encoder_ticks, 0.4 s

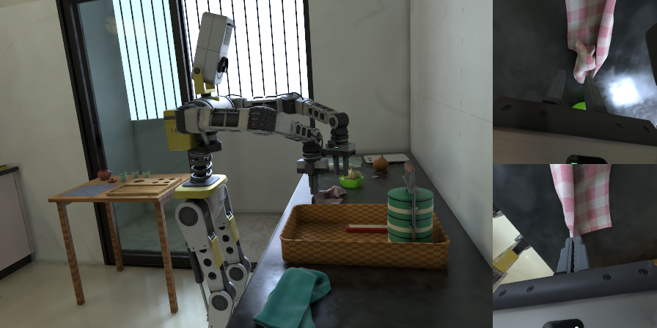R joints 88 21 -109 88 89 -71 -9, 456 -66 69, 0 0 -100, 97 -24 0, 2. L joints 91 9 -108 57 100 -75 -77, 555 59 106, 1 0 -100, -83 55 -1, 30. Torso joints 483. Base. Camera 605 -1472 495, -27 94 -21, 96 26 -9
3055,2285,812,3052,3062,1244,1951,2,3081,2148,816,2697,3190,1196,1174,30,483,0,0,2048

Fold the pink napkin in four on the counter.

3076,2374,789,3124,3062,1255,1897,0,3084,2132,822,2715,3185,1190,1130,30,476,0,0,2048
